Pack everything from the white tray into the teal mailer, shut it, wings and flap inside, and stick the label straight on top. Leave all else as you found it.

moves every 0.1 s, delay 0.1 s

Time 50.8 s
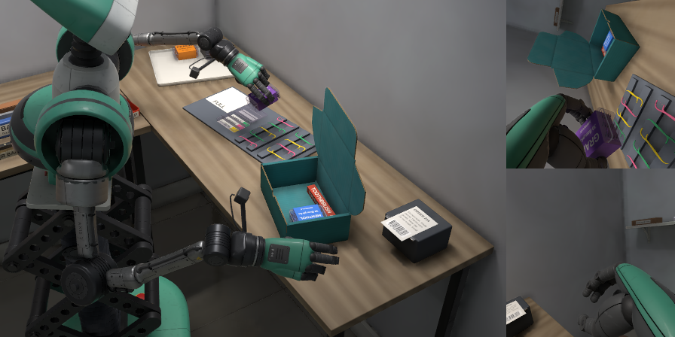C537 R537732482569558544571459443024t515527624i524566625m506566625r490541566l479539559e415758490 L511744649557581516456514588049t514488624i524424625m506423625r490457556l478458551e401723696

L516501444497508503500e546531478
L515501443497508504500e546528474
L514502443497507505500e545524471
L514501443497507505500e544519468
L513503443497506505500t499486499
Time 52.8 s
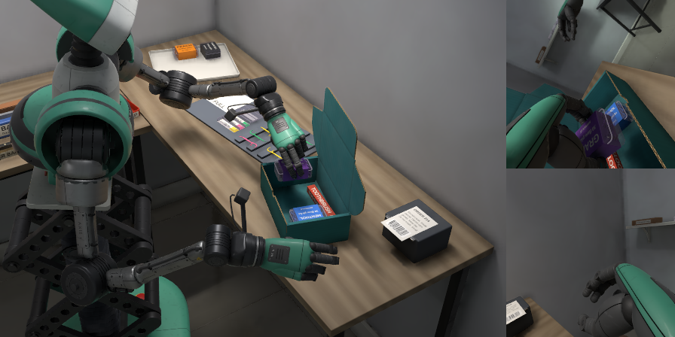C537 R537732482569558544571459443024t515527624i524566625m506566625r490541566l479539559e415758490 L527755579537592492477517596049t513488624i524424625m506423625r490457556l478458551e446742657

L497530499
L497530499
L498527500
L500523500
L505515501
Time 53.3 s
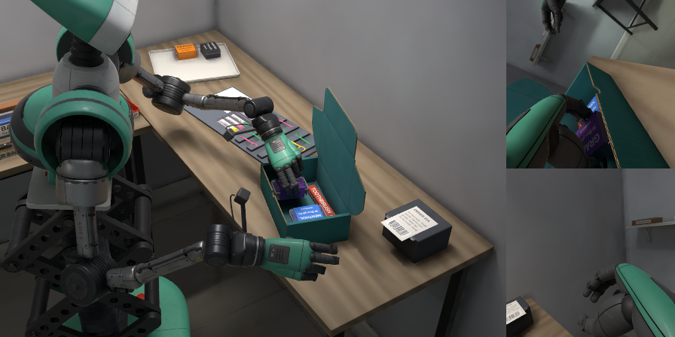C537 R537732482569558544571459443024t515527624i524566625m506566625r490541566l479539559e415758490 L526770579537592492477517596049t514488625i524424625m506423625r490457556l478458551e441746657

L509510502
L511507502
L510507502
L506504501
hold
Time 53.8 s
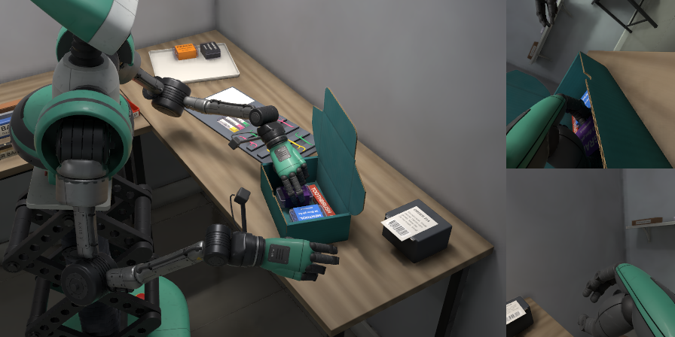C537 R537732482569558544571459443024t515527624i524566625m506566625r490541566l478539559e415758490 L530775580537592492477517596049t514488625i524424625m506423625r490457556l478458551e443745655

hold
hold
hold
Lt501489499i500505500m500506499
Lt500496500i500502500m500502500
Lt500501500i500499500m500499500
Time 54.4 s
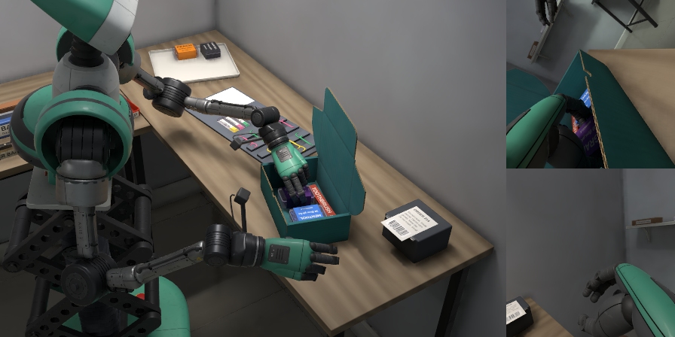C537 R537732482569558544571459443024t515527624i524566625m506566625r490541566l479539559e415758490 L530775580537592492477517596050t514488625i524424625m506423625r490457556l478458551e443745655

Lt500501500m500499500
Lt500501500i500498500m500498500
Lt500501500i500498500m500498500
Lt500504500i500493500m500494500r500501501l500501501
Lt500506500i500492500m500493500r500501502l500501504
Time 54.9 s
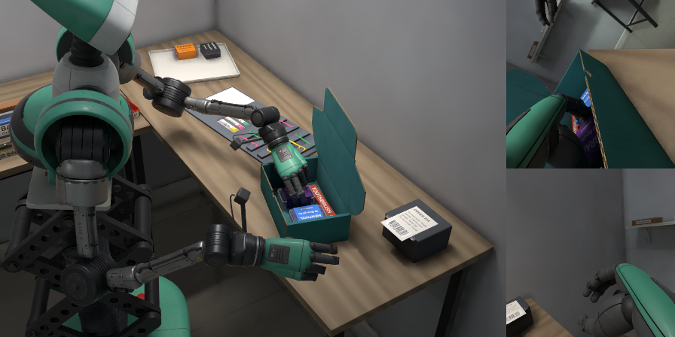C537 R537732482569558544571459443024t515527624i524566625m506566625r490541566l479539559e415758490 L530775580537592492477517596061t514493625i524417625m506417625r490458556l478459552e443745655

Lt501503500r500502506l500501503
Lt501500500r500501504l501501506
Lr500503504l501501504
L500499500r500502503l501501504
Lr500501503l500500502
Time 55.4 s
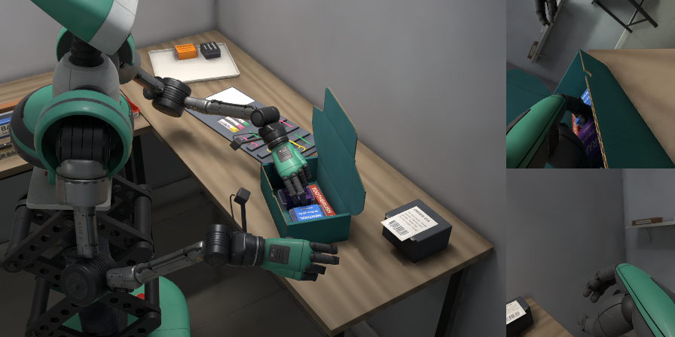C537 R537732482569558544571459443024t515527624i524566625m506566625r490541566l478539559e415758490 L530775580537592492477517596066t515494625i524413625m506413625r490461563l479461559e443745655

hold
L500497500
L500487500r500499501
L500473500r500499501
L500458501r500499501
L498449504500499501500r500500501
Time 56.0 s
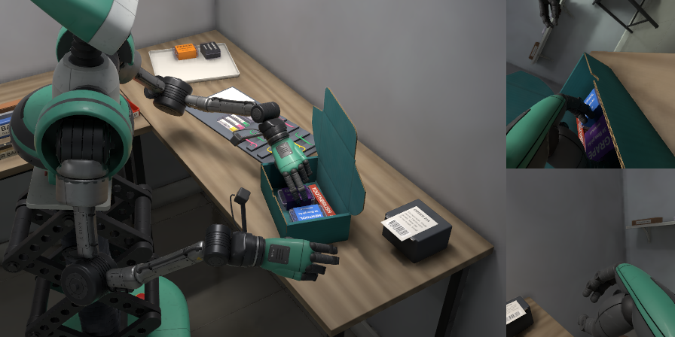C537 R537732482569558544571459443024t515527624i524566625m506566625r490541566l479539559e415758490 L531768580537592492477517596066t515494625i524413625m506413625r490460565l478461559e445743656

L495453517498494501500
L492465533496488502500
L490481546495484502500
L489490552495482502500e469506529
L488497555494480503500
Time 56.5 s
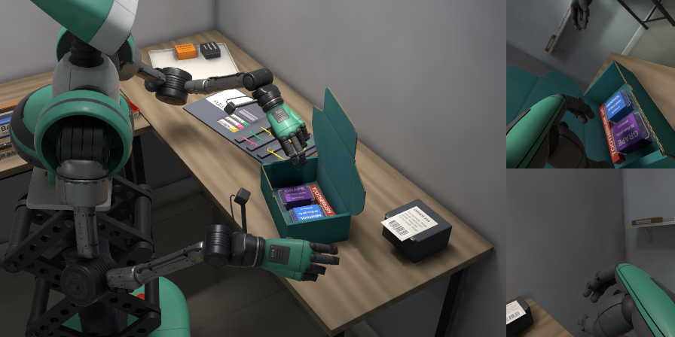C537 R537732482569558544571459443024t515527624i524566625m506566625r490541566l478539559e415758490 L527750594537593493461522589066t515494625i524413625m506413625r490460566l478461559e439741667

L488499555494480503500
L488499555495480502500
L488500554495480502500
L488502554495480502500
L488503554495480502500
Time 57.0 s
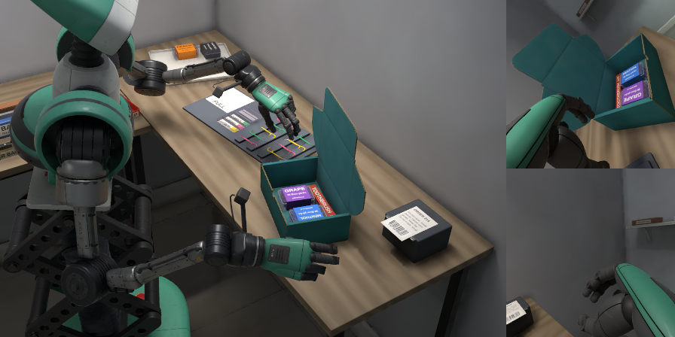C537 R537732482569558544571459443024t515527624i524566625m506566625r490541566l478539559e415758490 L520749624535593496430529565066t515494625i524413625m506413625r490460566l478461559e419741680

L487504554496480501500
L487504554496479501500
L486505553495479501500
L486506553495480501500
L485506553496480500500e465502497
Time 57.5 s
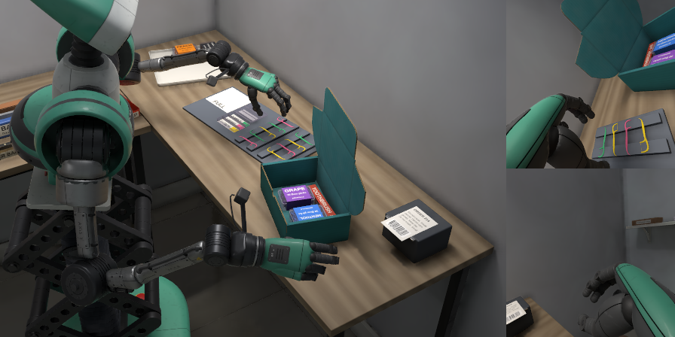C537 R537732482569558544571459443024t515527624i524566625m506566625r490541566l478539559e415758490 L514751648535594500413533536066t515494625i524413625m506413625r490460566l478461559e399738687

L484506553496479500500
L482506551495479500500
L481506551495479500500
L480505550496479500500
L479505550496479500500
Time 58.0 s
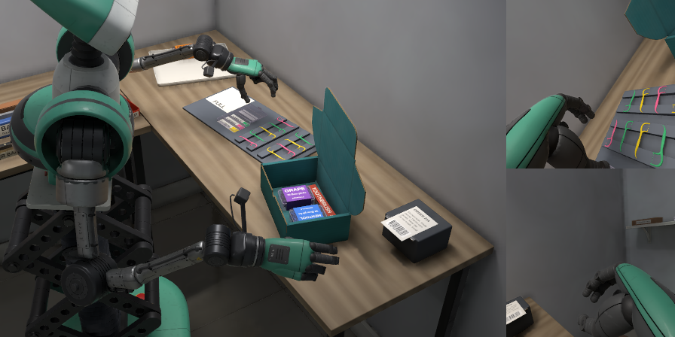C537 R537732482569558544571459443024t515527624i524566625m506566625r490541566l478539559e415758490 L505753674535593503406535501066t515494625i524413625m506413625r490460566l478461559e384741681

L477504549495480499500
L476504548495480499500
L475504546495479499500
L475503546496479499500
L474503545495479499500
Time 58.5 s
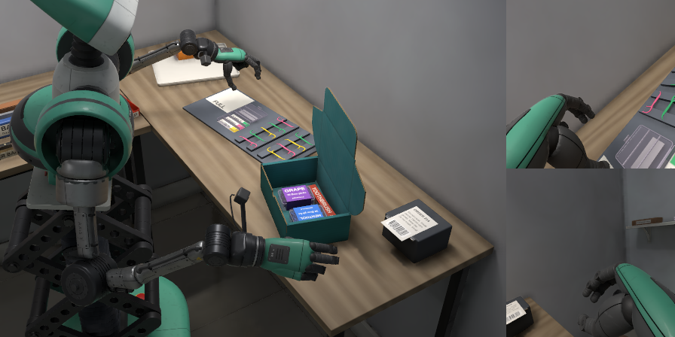C537 R537732482569558544571459443024t515527624i524566625m506566625r490541566l478539559e415758490 L494754698536593508413536466066t515494625i524413625m506413625r490460566l478461559e375746672

L474502544495480499500
L473503543495480499500
L473503543496479498500
L473502542496479498500
L473502542496480498500
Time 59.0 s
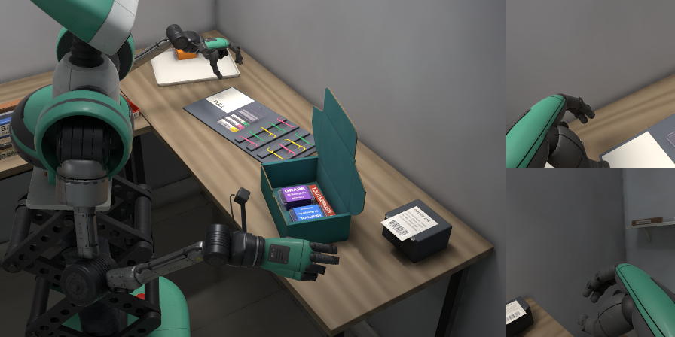C537 R537732482569558544571459443024t515527624i524566625m506566625r490541566l478539559e415758490 L481755721535593513432535435066t515494625i524413625m506413625r490460566l478461559e374750666

L473502542495480498500
L473502542495479498500
L474502541496479498500
L474502541496480498500e509501504
L474502541496480498500
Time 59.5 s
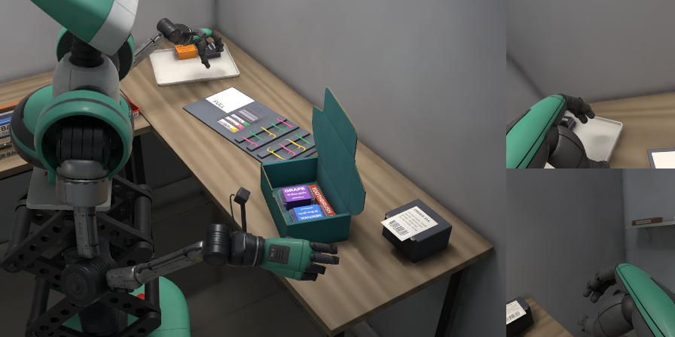C537 R537732482569558544571459443024t515527624i524566625m506566625r490541566l479539559e415758490 L467756742534592517461530413066t515494625i524413625m506413625r490460566l478461559e378752665

L473501542496480498500
L473502541496480498500
L474502541496480498500
L474501541497479497500
L475501541497479497500
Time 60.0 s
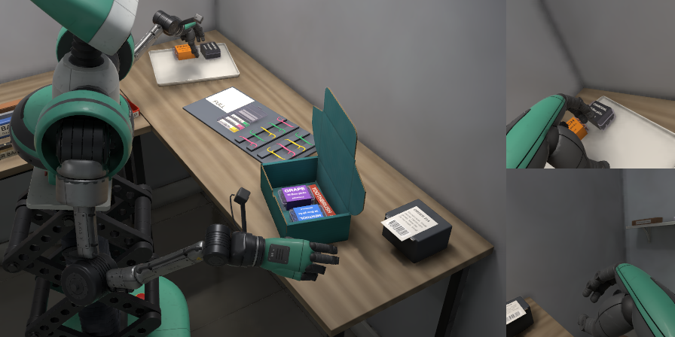C537 R537732482569558544571459443024t515527624i524566625m506566625r490541566l478539559e415758490 L453757764531593521495524403066t515494625i524413625m506413625r490460566l478461559e386751670

L475501541496480497500
L476501539496481498500
L480501533497484498500e511487517
L485500524498488499500
L492499513
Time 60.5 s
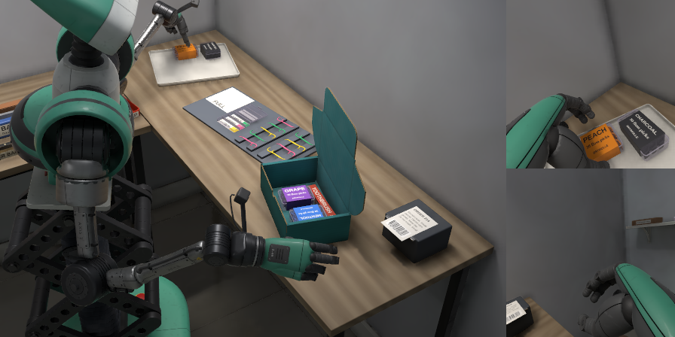C537 R537731482569558544571459443024t515527624i524566625m506566625r490541566l479539559e415758490 L441757784528593525528517406066t515494625i524413625m506413625r490460566l478461559e393745678

L497499504500497500500
hold
hold
L502510503501501500500
L503521506501502500500
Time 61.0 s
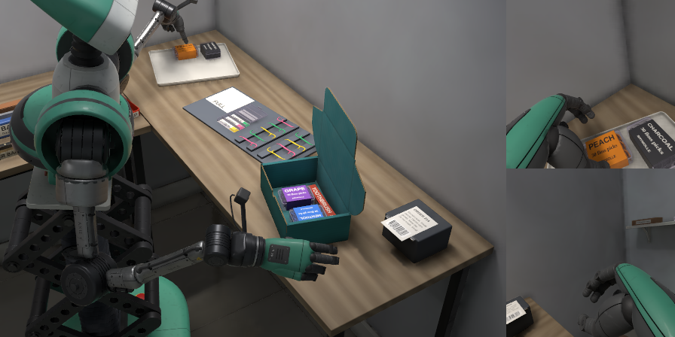C537 R537732482569558544571459443024t515527624i524566625m506566625r490541566l479539559e415758490 L440757786527593526531517406066t515494625i524413625m506413625r490460566l478461559e393745679

L503528507500503500500
L502526507
L501523505501501500500
L501520502
L500518500
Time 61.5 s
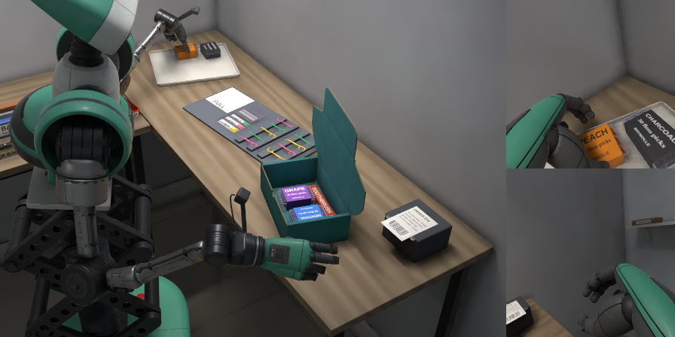C537 R537732482569558544571459443024t515527624i524566625m506566625r490541566l479539559e415758490 L441770789528592526527518406066t515494625i524413625m506413625r490460566l478461559e394746678

L500516500
L500510500
hold
hold
Lt499498500i500503500m500503500
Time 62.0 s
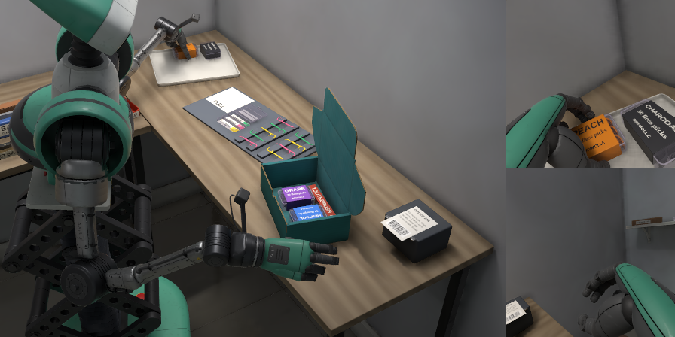C537 R537732482569558544571459443024t515527624i524566625m506566625r490541566l479539559e415758490 L441774789529592526528518406066t516494625i524413625m506412625r490460566l478461559e395747677

Lt499496500i500505500m500505500
Li500505500m500501500
Li500505500
Lt499495500i500505500
L500504500i500505500
Lt499499500i500501500
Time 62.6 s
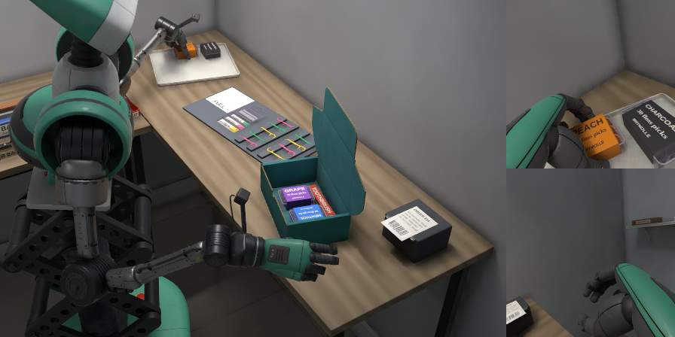C537 R537732482569558544571459442024t515527624i524566625m506566625r490541566l478539559e415758490 L441774789529592526528518406060t516492624i524421625m507412625r490460566l478461559e395747677

Lt499494500i500502500m500504500r500500499
Lt500488499i499505499m500506499r500500497l500500497
Lt500485499i499507499m500508499l501500497
Lr500500497
Lt500486499i499511499m499509499r500500497l501499498
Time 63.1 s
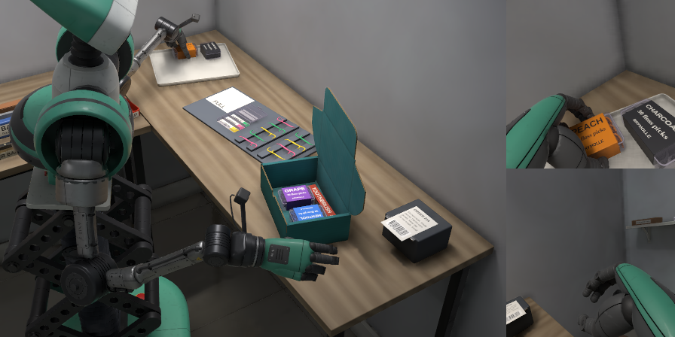C537 R537732482569558544571459443024t515527624i524566625m506566625r490541566l479539559e415758490 L441774789528592526528518406056t516488624i524420625m507414625r490460563l479461557e395747677

Lt500487499r500500497l500500498
Lr500500497l500500498
Lr500500497l500500498
L500501499
L501489499r500499498l500499498
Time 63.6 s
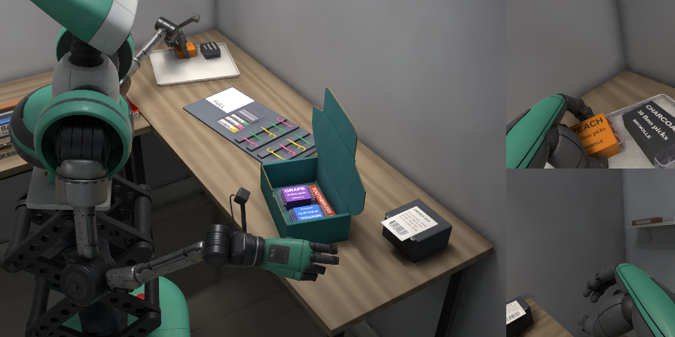C537 R537732482569558544571459443024t515527624i524566625m506566625r490541566l478539559e415758490 L441774789528592526528518406055t515488624i524420625m506415625r491460558l479460553e395747677

L502474499501501500500
L505461493501502500500t502487499i499512499m500501500l500499498
L509461483500504501500r499499499e493498501
L517473469499507501500e491504494
L525488457499509502500e492511486
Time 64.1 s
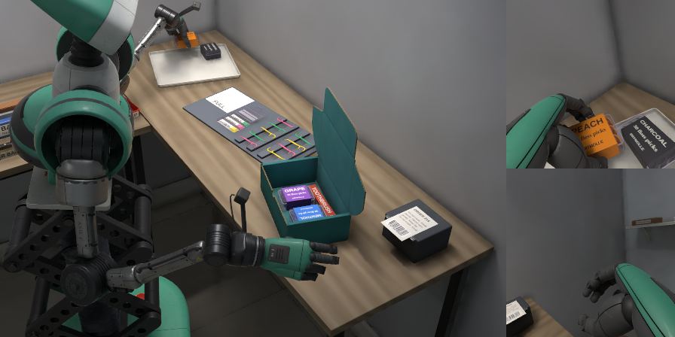C537 R537732482569558544571459443024t515527624i524566625m506566625r490541566l479539559e415758490 L447759780529592524521519404053t515488624i524421626m506420625r490459557l478459551e392746677

L529498450499510502500t503486499r500498499e494514482
L531499449498511502500e494512482
L531499449498511502500e496510484
L531499449498511502500e497509486
L531499449498511501500e498508487
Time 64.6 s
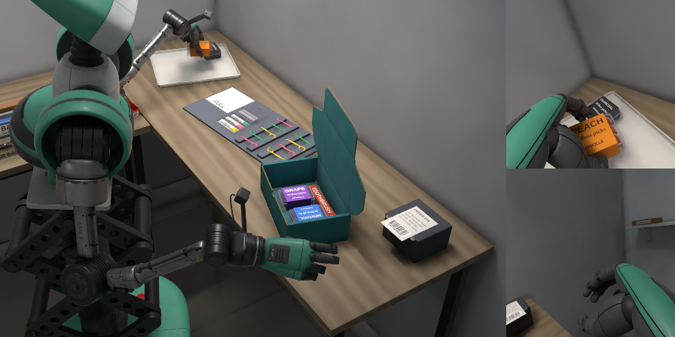C537 R537732482569558544571459443024t515527624i524566625m506566625r490541566l478539559e415758490 L460759756529594518504518402053t515488625i524421626m506420625r490457556l478459551e390753668

L531499449498511501500e499507489
L531499449498511501500e501506490
L531499449498511501500e503505492
L531498450498511501500
L531499450498511501500
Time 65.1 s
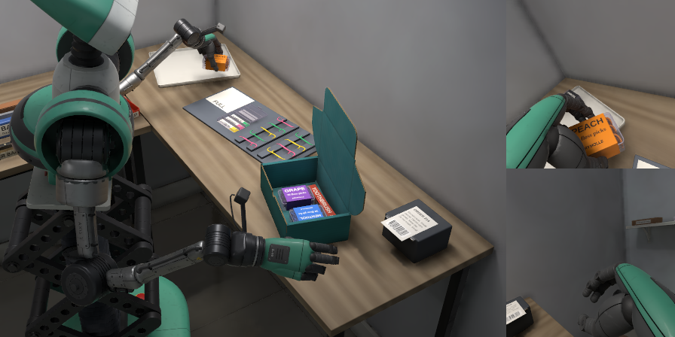C537 R537732482569558544571459443024t515527624i524566625m506566625r490541566l479539559e415758490 L476758730530595510486515402053t515488625i524421626m506420625r490457556l478459551e391756664

L531499449498511501500
L530498449498511501500
L530498449498511501500
L529499449498511500500e511502498
L529499449498511500500
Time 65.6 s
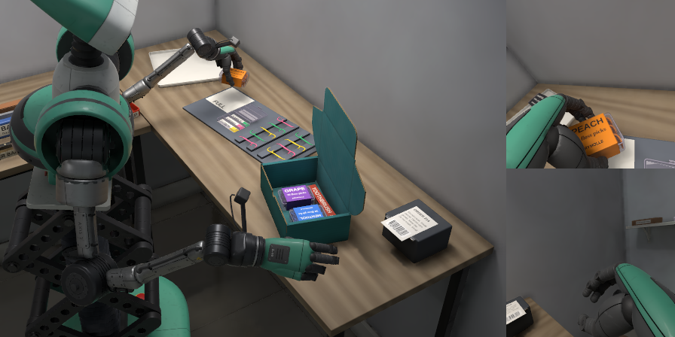C537 R537732482569558544571459443024t515527624i524566625m506566625r490541566l479539559e415758490 L491758704530595502467512406053t515488625i524421626m506420625r490457556l478459551e396757661

L527499448499511500500
L527498447499511500500
L526498447499511500500
L525497447498511500500
L523497446498511500500
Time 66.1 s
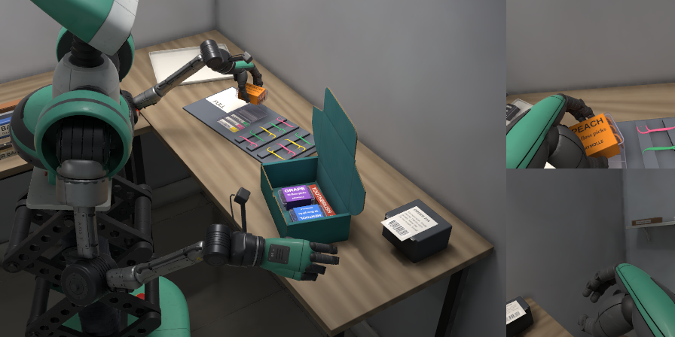C537 R537732482569558544571459443024t515527624i524566625m506566625r490541566l478539559e415758490 L505757677529596495450511414053t515488625i524421626m506420625r490457556l478459551e405759658

L522496446499511499500
L521495445499512499500e519501491
L519494444499512499500
L518494444498511499500t503486499i498512498m501500501
L517494444498511499500
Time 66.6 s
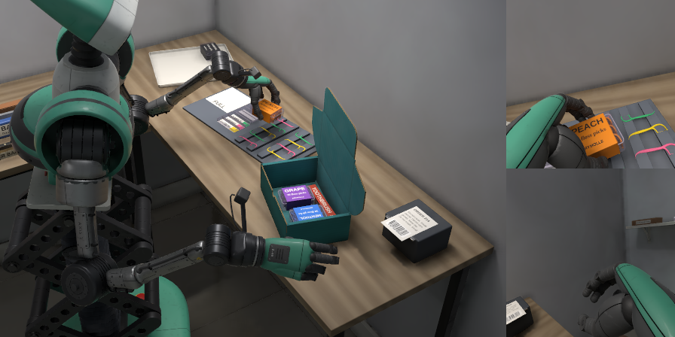C537 R537732482569558544571459443024t515527624i524566625m506566625r490541566l479539559e415758490 L515755648528595489435510425053t516488625i524421626m506419625r490457556l478459551e416760652

L516493444499511499500
L515493443499512499500t502487499i499511499m500503499e521497486
L515493443499512498500e523493495
L514493443499512498500e524492497
L514494443499511498500e527490498
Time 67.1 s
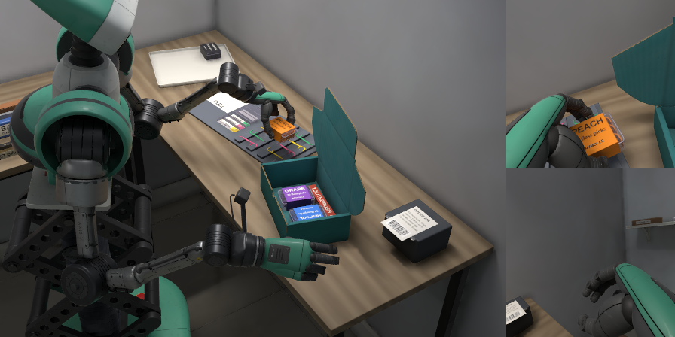C537 R537732482569558544571459443024t515527624i524566625m506566625r490541566l479539559e415758490 L523752619527595482421511440053t516488625i523421626m507420625r490457556l478459551e427757646

L514494442499511498500e529487499
L513495441499512498500e531482503
L513496442499512498500e530481499
L513498442499512498500e531480497
L513499441499512498500e532478494
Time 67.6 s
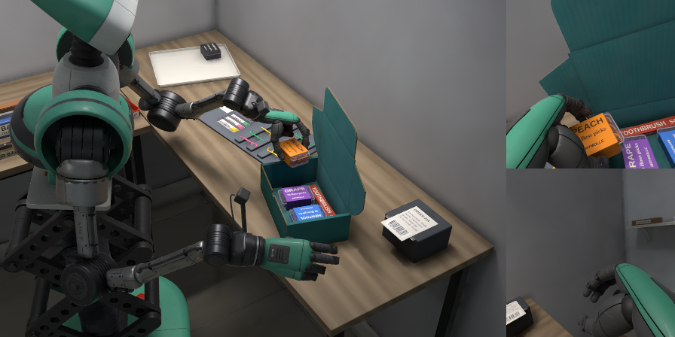C537 R537732482569558544571459443024t515527624i524566625m506566625r490541566l478539559e415758490 L529750589526594477411514456053t516488625i523421626m507420625r490457556l478459551e443749645

L513501442499512498500e527482485
L514502443499511498500e520487475
L513503445499511498500
L510502454499509498500
L507501467499507498500
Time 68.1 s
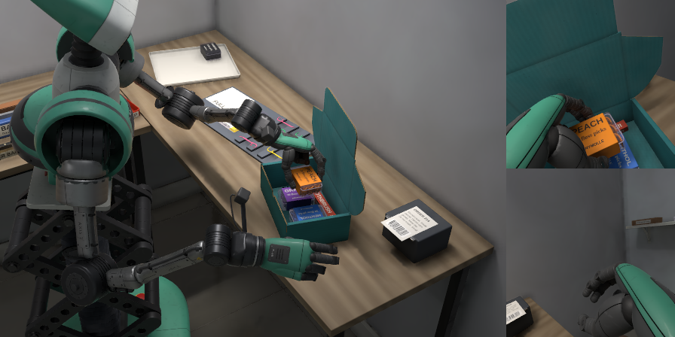C537 R537732482569558544571459442024t515527624i524566625m506566625r490541566l479539559e415758490 L536752562524593472405516474053t516488625i523421626m507420625r490457556l478459551e454742633

L504501483t500487498i499511498
L502500494
hold
hold
L500510501
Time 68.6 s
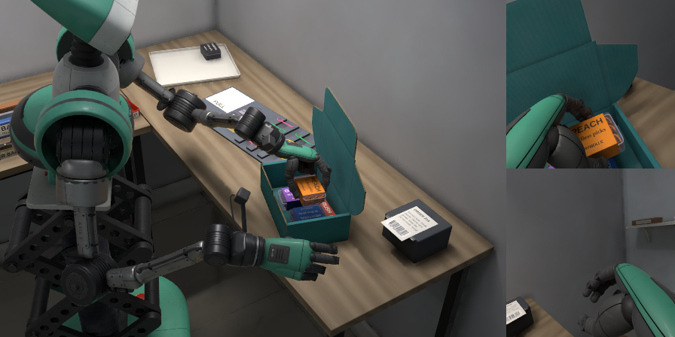C537 R537732482569558544571459443024t515527624i524566625m506566625r490541566l479539559e415758490 L537752557524593471404517476053t515489624i523421625m507421625r490457556l478459551e454741630

L501521501
L501526501
L501521500
L501518500t503486499m499501500
L500515500e497502503
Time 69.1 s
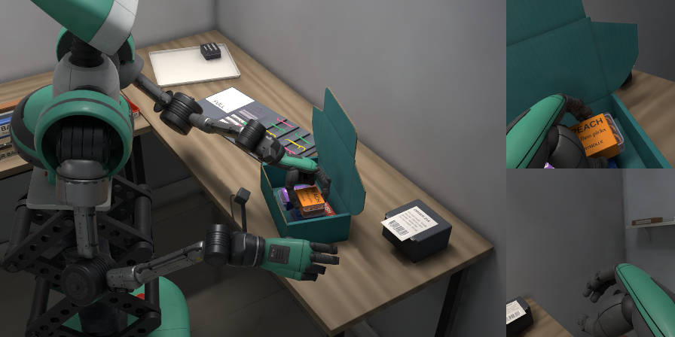C537 R537732482569558544571459443024t515527624i524566625m506566625r490541566l479539559e415758490 L537762557524593471404517477053t515488624i523421625m506420625r490457556l478459551e451744631

L500514500e498502503
L500512500e498502502
L500509500
hold
hold
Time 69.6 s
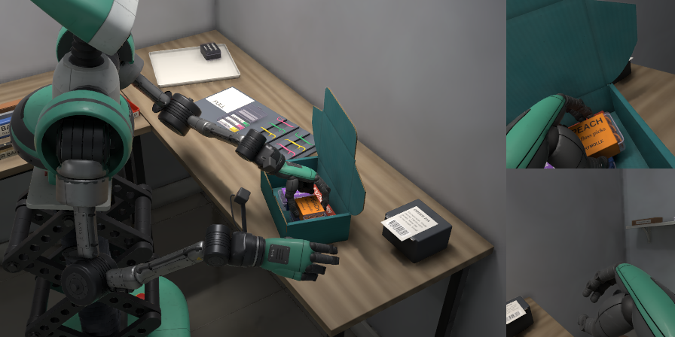C537 R537732482569558544571459443024t515527624i524566625m506566625r490541566l478539559e415758490 L537768557524593471404517477053t516488624i523421625m506420625r490457556l478459551e450745632

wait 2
Lt501490499i499508499m500501500
Lt500497500i500503500
Lt500501500i500499500m500499500
Lt500501500i500499500m500498500
Lt500501500i500498500m500497500
Lt500502500i500498500m500497500
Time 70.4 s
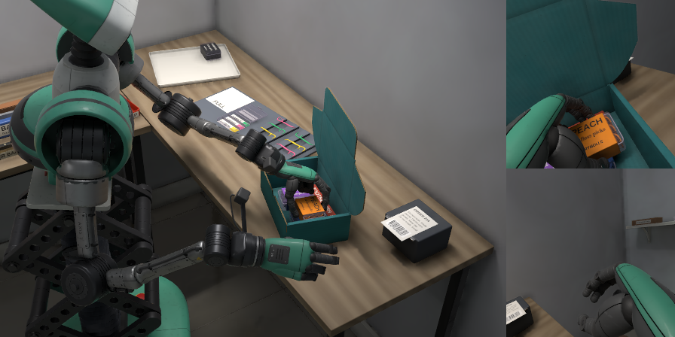C537 R537732482569558544571459443024t515527624i524566625m506566625r490541566l478539559e415758490 L537768557524593471404517477057t516491624i523419625m506418625r490457556l478459551e450745632

Lt500505500i500494500m500495500r500501501l500501501
Lt500503500r500501502l501502503
Lm500497500r500502506l500501505
Lr500501504l500501503
Lt499500500r500502504l500500502
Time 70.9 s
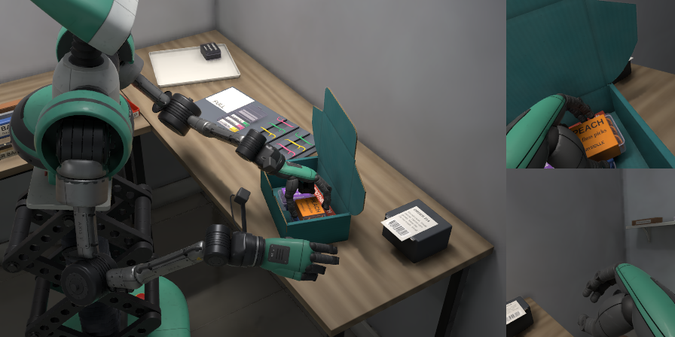C537 R537732482569558544571459443024t515527624i524566625m506566625r490541566l479539559e415758490 L537768557524593471404517477066t516494624i523413625m506413625r490459561l478460555e450745632

Lr500502503l501500502
L500499500r500501503
Ll500500502
L500497500r500499502l500500502
L499488500
L499475501500500499500l500500501
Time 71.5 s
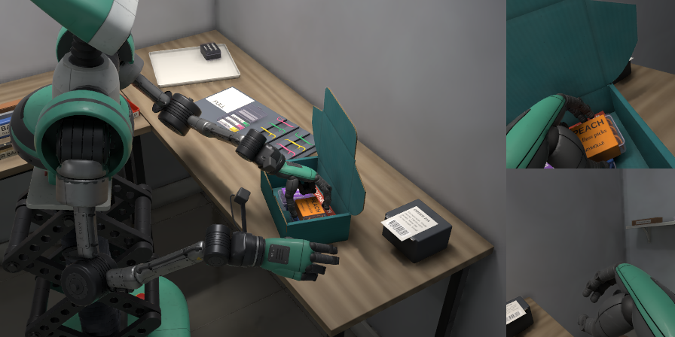C537 R537732482569558544571459443024t515527624i524566625m506566625r490541566l479539559e415758490 L537767557524593471404517477066t515494624i523413625m506413625r490460565l478461558e451745632

L498462506501499498500l500500501
L496458515502499497500
L492467531503498493500e499499526
L488481546505497489500e488505541
L486492555506496487500e479508548
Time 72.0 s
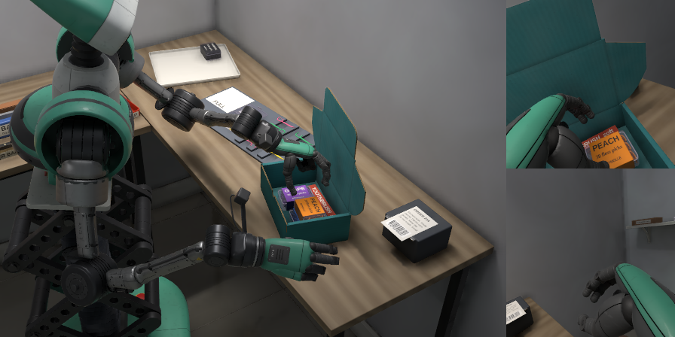C537 R537732482569558544571459443024t515527624i524566625m506566625r490541566l478539559e415758490 L535750566531591474406525475066t515494624i523413625m506413625r490460566l478461559e451744641

L487494557506496487500e475507548
L488497556506496487500e472504548
L489499556506495488500e470501546
L490500556506495489500e469497544
L491502557506495490500e468494542
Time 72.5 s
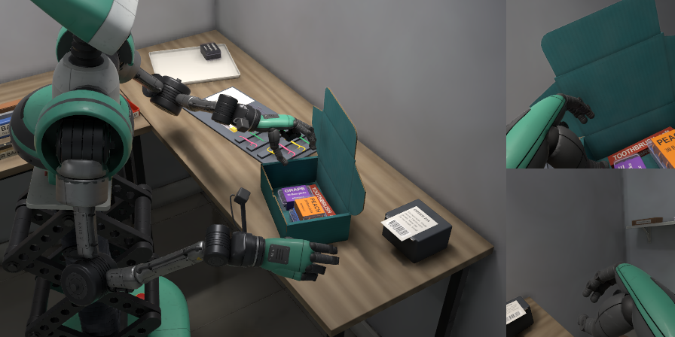C537 R537732482569558544571459443024t515527624i524566625m506566625r490541566l479539559e415758490 L529747597554583487417549472066t515494624i523413625m506413625r490460566l478461559e437745664

L492503556507495491500e467490540
L492504556507494492500e467487537
L492505555506494493500e468483534
L492507555506494494500e469481532
L492506555507494495500e471478529
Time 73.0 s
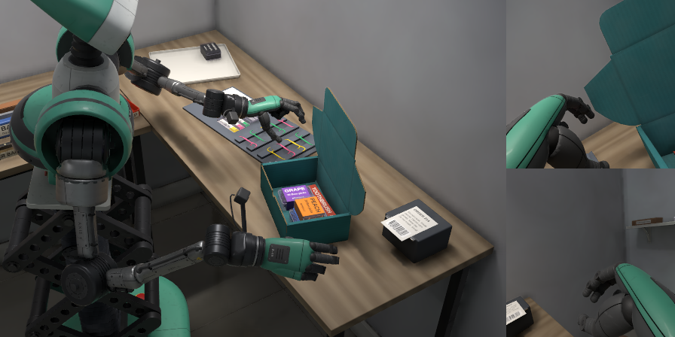C537 R537732482569558544571459443024t515527624i524566625m506566625r490541566l479539559e415758490 L526749623564576500427562472066t515494624i523413625m506413625r490460566l478461559e420738683

L492507555507494496500e472476527
L491506555507494498500
L490505554507494499500
L488504554506494500500
L487504553506494501500
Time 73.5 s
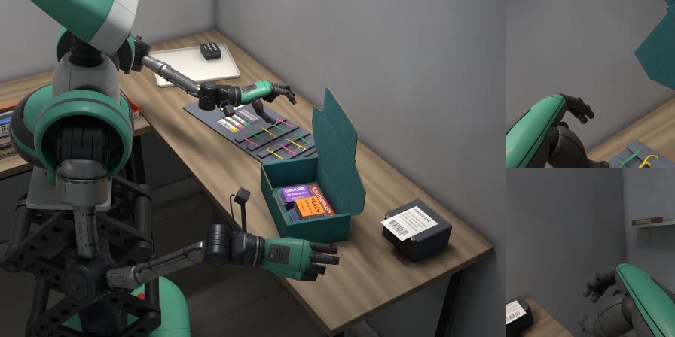C537 R537732482569558544571459443024t515527624i524566625m506566625r490541566l478539559e415758490 L521752652567573515432568473066t515494624i523413625m506413625r490460566l478461559e406724695

L485503553506494503500
L484501552507494504500
L483500552506494504500
L482499551506494505500
L481498551506495506500
